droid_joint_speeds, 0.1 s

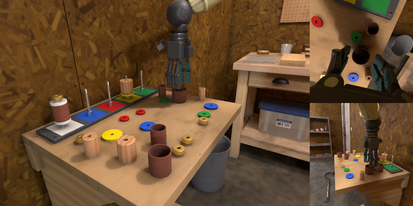R joints 148 53 13 103 -62 -62 46, 686 -514 958, 1 0 -100, -43 -91 0, 68. Torso joints 603. Base. Camera 631 208 1165, 19 -91 -37, -98 -19 -4

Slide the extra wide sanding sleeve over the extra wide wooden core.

[-0.10, -0.01, -0.03, 0.01, -0.04, 0.13, 0.02, 0.39, 0.000, 0.000, 0.000, 0.00]
